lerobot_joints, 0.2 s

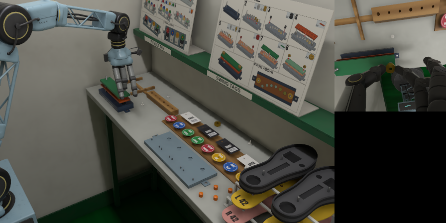R joints -21 21 -4 88 1 72 121, 692 212 121, 0 -1 -100, -23 -97 0, 21, tips 0 -23 176, 30 95 176, 0 21 178, -30 108 170. Torso joints 258. Base. Camera 68 -1015 783, 50 70 -51, 81 -58 -1
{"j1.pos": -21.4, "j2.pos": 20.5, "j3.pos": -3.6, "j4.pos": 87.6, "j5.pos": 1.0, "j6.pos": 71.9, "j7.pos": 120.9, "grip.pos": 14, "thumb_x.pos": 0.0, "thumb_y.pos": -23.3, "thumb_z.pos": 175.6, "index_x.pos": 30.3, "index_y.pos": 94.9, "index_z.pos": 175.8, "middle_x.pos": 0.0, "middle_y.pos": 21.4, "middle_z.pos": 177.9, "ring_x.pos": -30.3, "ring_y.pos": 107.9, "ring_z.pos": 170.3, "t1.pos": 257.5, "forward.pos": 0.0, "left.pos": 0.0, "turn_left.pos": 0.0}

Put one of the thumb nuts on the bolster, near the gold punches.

{"j1.pos": -21.5, "j2.pos": 20.4, "j3.pos": -3.6, "j4.pos": 88.1, "j5.pos": 1.0, "j6.pos": 71.5, "j7.pos": 121.0, "grip.pos": 5, "thumb_x.pos": 0.0, "thumb_y.pos": -17.4, "thumb_z.pos": 173.9, "index_x.pos": 30.3, "index_y.pos": 94.6, "index_z.pos": 176.0, "middle_x.pos": 0.0, "middle_y.pos": 12.5, "middle_z.pos": 175.0, "ring_x.pos": -30.3, "ring_y.pos": 109.0, "ring_z.pos": 169.8, "t1.pos": 257.6, "forward.pos": 0.1, "left.pos": 0.0, "turn_left.pos": 0.0}
